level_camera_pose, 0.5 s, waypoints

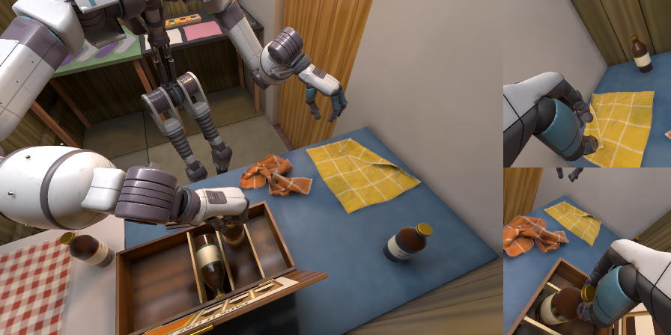R -82 539 245, 2 100 -4, 94 -1 34, 9, tips 21 37 153, 24 76 154, 9 55 79. L 218 521 618, 20 97 -12, -86 24 46, 26, tips 21 -35 153, 30 -81 155, 6 -81 154. Base. Camera 717, -5 79 61, 100 6 0
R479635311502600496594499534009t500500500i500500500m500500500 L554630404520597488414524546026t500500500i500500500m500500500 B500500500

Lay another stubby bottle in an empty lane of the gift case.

R487645287507598483594499534000t504520494i502483494 L554630405
